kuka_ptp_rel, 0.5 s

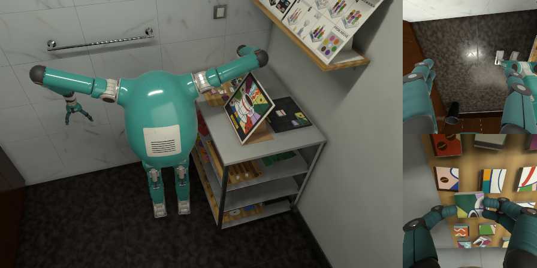R joints 51 111 -60 104 -76 64 92, 355 -541 920, 4 -2 -100, -11 99 -2, 41, tips 0 -30 130, 12 28 131, -12 28 131. L joints 40 117 -78 121 -88 36 -74, 223 520 812, 0 0 -100, 0 -100 0, 126, tips 0 75 145, 12 -74 147, -12 -74 147. Torso joints 468. Base. Camera -1231 -33 2109, 68 -11 -72, -15 -99 1

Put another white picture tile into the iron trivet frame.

R: PTP_REL {A1 -0.70, A2 13.72, A3 -18.12, A4 -3.44, A5 14.70, A6 -12.05, A7 -27.34}
R: GRIP(25.7)
L: PTP_REL {A1 0.10, A2 0.38, A3 0.06, A4 0.21, A5 0.21, A6 -0.17, A7 -0.16}
SET_torso({t1 -1.1})
